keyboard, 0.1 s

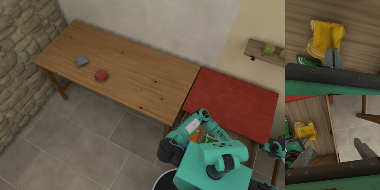R 799 1471 398, 0 100 -1, 89 0 -46, 108. L 626 1681 438, 8 99 14, -45 16 -88, 3. Base. Camera 2385, -3 85 52, 100 4 0

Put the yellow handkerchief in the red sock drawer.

L> a1 r4 s2 i3 l1 x3
